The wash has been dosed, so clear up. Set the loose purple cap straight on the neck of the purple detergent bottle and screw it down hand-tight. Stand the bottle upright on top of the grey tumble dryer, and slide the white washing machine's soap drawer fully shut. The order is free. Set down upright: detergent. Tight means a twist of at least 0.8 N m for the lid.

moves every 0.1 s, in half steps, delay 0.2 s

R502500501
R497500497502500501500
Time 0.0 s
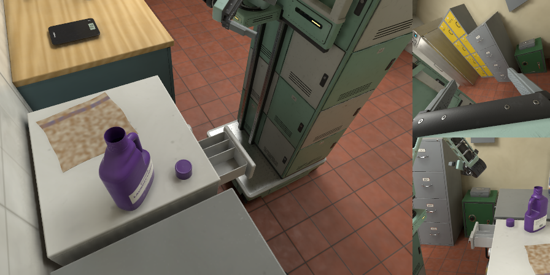C553 R542589418588518455452535420110e519515493

R487502490507502505500
R468506478513506510500
R445512464521512517495
R425518452528518522500
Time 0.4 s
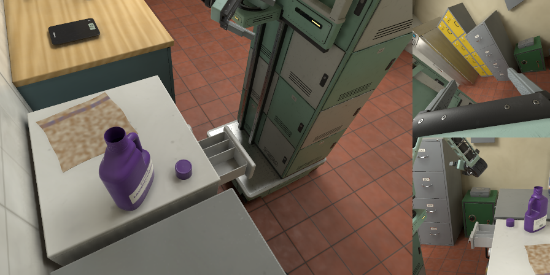C553 R540590417587521455451537421110e519515493

R409522443534522527500
R400524439536526528500
R395522435535530530495
R395522435532532528500
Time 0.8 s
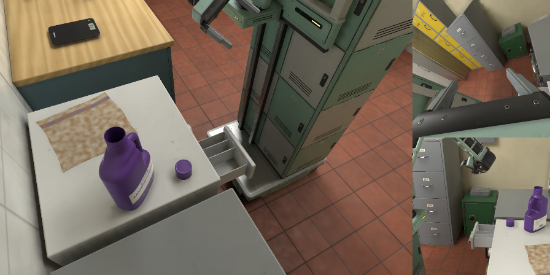C553 R525594408577541452437542435105e518516492

R395520435530534527500
R396520437528536527500
R396518437525538528495
R394520437523540529500
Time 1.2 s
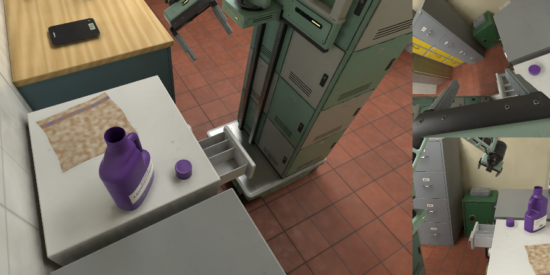C553 R505598396557564449418541459100e516518486

R393518439518540529500
R393518439516542528500
R393518439514544530495
R396520437510544528500
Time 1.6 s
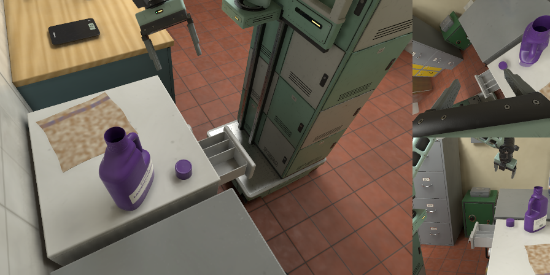C553 R484602384531580448405529487095e515523478

R398522438508542527500
R404528439505538526500
R411536437502534522500
R428546440501528520500
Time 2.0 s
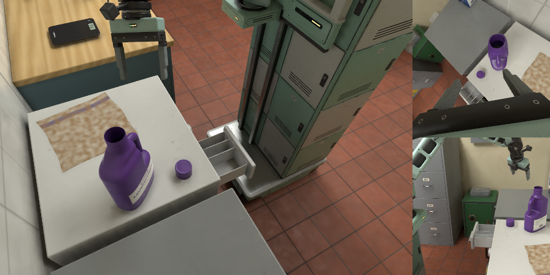C553 R466605374506586450402514513090e515530467

R442554446498520514497
R466552458498512510497
R479542472498506504497
R495524485499502502497
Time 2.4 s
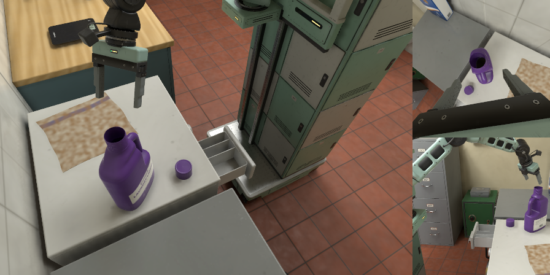C553 R450615361484586451405501532090e513542454

hold
R503502499
hold
hold
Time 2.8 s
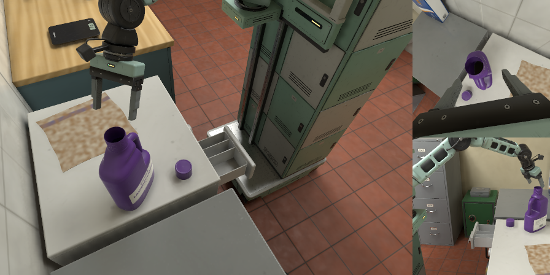C553 R448619358482586451406500534087e511548450

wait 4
R504496502
R503494503
hold
R504496502
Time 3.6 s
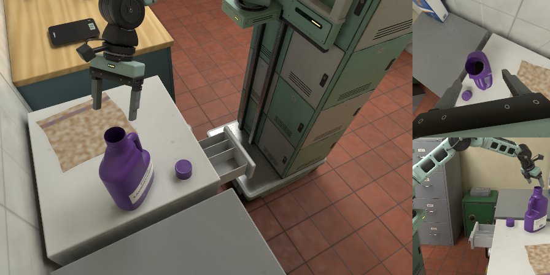C553 R448619358482586451406500534087e511548450

hold
hold
R502504494
R504510484500498500500
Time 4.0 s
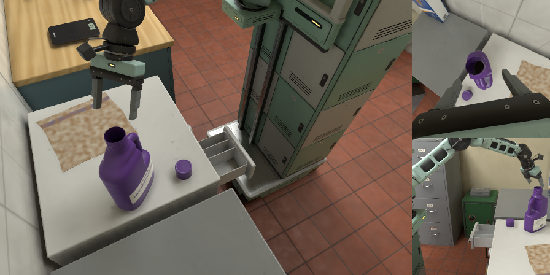C553 R448619358482586451406500534087e512547450

R508524471
R508532460500496500500
R506544455
R502546460500498500492
